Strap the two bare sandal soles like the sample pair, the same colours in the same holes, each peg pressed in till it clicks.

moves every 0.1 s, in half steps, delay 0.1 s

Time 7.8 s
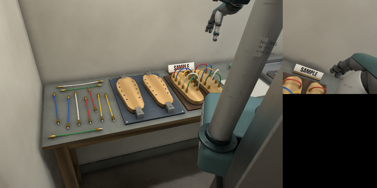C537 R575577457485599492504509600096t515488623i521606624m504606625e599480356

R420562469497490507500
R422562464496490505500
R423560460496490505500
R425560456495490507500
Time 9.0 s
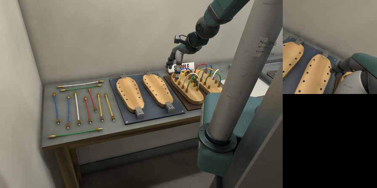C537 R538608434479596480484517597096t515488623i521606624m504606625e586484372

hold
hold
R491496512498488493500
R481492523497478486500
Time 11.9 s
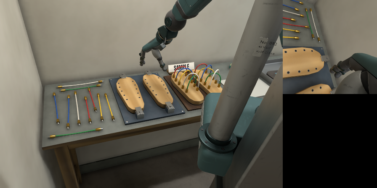C537 R518612447519598505421512560096t515488623i521606624m504606625e572492383

R477530481529480513500
R477528481527482513500
R486518486519488507500
hold
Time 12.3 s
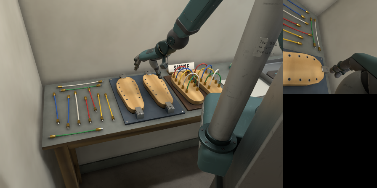C537 R513618444508596527413494548096t515488623i521606624m504606625e568494384

hold
hold
R498500499m500499500
Ri498500500m500485500
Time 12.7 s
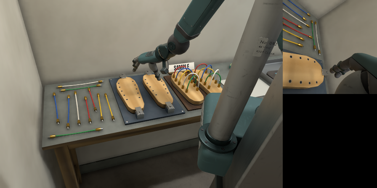C537 R512619443507595530411492546096t515488623i521606624m504606625e567495384

Ri496500500m500453485
Ri495500500m501445465
Rm502457453
Ri498500500m502481463
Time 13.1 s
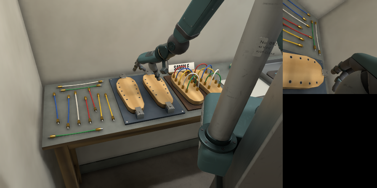C537 R512619443507595530411492546077t515488623i517605624m505554602e567495384

hold
hold
hold
R481506476493504508500t500511501i499489501
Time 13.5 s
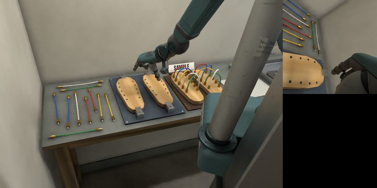C537 R512619443507595530411492546072t515488623i516605624m506544575e567495384

R463514451486508514500
R453518439483510517500t500513501i500487500
R450518440483510517500t500510496i500487490
R451518438481510516500t500512490i500486485
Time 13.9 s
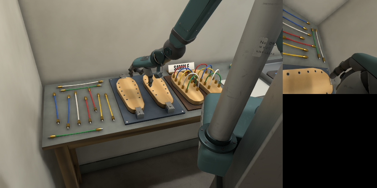C537 R505622434499598521415488551052t515500624i515591625m506543575e564496383

R452518436481508516500t501513483i501489484
R449518438481508516500t500509486i501491491
R451520438481508516500t501511491i502490497
R451520438479510516500t501511496i501494499
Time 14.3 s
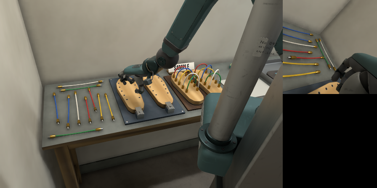C537 R494626421489599508420486558029t516515609i516575608m506543575e558498380

R452518436479510516500i501495500
R452518436478508513500t499499499i500497499m500500499
R451518438478508513500t500498500i500498500m500500499
R451520438478508513500t500499500m500501500
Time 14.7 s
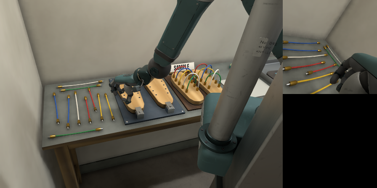C537 R484629408479598495426488566019t517523606i517569608m506543574e551501377

R451520438478510513500t500502500m500500501
R452520436477510510500t499500500i500499500
R453520439477508510500t500502500i501497499m500500499
R456522442479508509500t500501500i500499500m500500499
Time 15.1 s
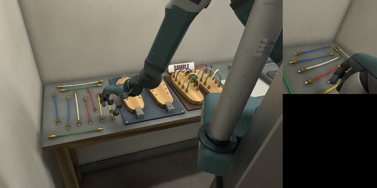C537 R473633395470594481431493572018t516523606i517568608m506544575e544506374

R461528451482508508500t500503499i500498499m500500498
R476536467t500501500i499502500m500500501
R489540485495502502500m500500501
R498528495
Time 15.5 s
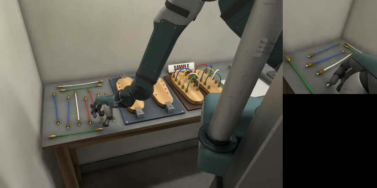C537 R466640387465590473435498576015t517525606i517567607m506544574e537512371

hold
hold
hold
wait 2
R502516501503498499500
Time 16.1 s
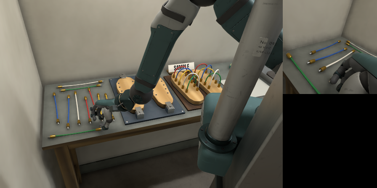C537 R466642387465590472435498576016t516525606i517569607m506544574e535515371

R502532501503496497500
R501540503503496497500
R501540503
R502532501502498501500
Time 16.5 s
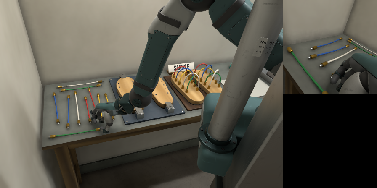C537 R467648387467591473433498574016t516525606i517569607m506544574e532519372

R502526501
R500514500
Rt500499501
hold
